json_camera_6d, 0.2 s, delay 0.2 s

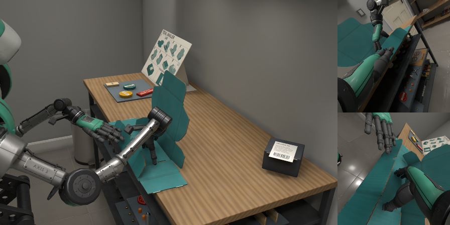R -70 150 1243, 5 89 46, -36 -41 84, 96, tips 16 -10 123, 21 106 124, 5 106 126, -13 107 121, -28 105 102. L -266 136 1309, 29 90 31, -89 14 44, 30, tips 56 -104 74, 27 -143 97, 4 -154 102, -21 -134 107, -40 -124 84. Base. Camera 1452, 1 -91 -42
{"right": {"position": [-0.070, 0.150, 1.243], "rotation": [-0.933, 0.204, -0.297, -0.357, -0.415, 0.837], "gripper": 0.096, "thumb": [0.016, -0.010, 0.123], "index": [0.021, 0.106, 0.124], "middle": [0.005, 0.106, 0.126], "ring": [-0.013, 0.107, 0.121], "little": [-0.028, 0.105, 0.102]}, "left": {"position": [-0.266, 0.136, 1.309], "rotation": [-0.353, 0.404, -0.844, -0.888, 0.139, 0.438], "gripper": 0.030, "thumb": [0.056, -0.104, 0.074], "index": [0.027, -0.143, 0.097], "middle": [0.004, -0.154, 0.102], "ring": [-0.021, -0.134, 0.107], "little": [-0.040, -0.124, 0.084]}, "base": [0.000, 0.000, 0.000]}

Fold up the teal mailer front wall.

{"right": {"position": [-0.070, 0.162, 1.245], "rotation": [-0.935, 0.191, -0.300, -0.353, -0.392, 0.850], "gripper": 0.086, "thumb": [0.019, -0.009, 0.123], "index": [0.021, 0.106, 0.124], "middle": [0.004, 0.098, 0.128], "ring": [-0.013, 0.107, 0.121], "little": [-0.028, 0.104, 0.102]}, "left": {"position": [-0.302, 0.155, 1.294], "rotation": [-0.354, 0.388, -0.851, -0.858, 0.228, 0.460], "gripper": 0.030, "thumb": [0.056, -0.104, 0.074], "index": [0.028, -0.143, 0.097], "middle": [0.004, -0.154, 0.102], "ring": [-0.018, -0.139, 0.104], "little": [-0.041, -0.124, 0.084]}, "base": [0.000, 0.000, 0.000]}
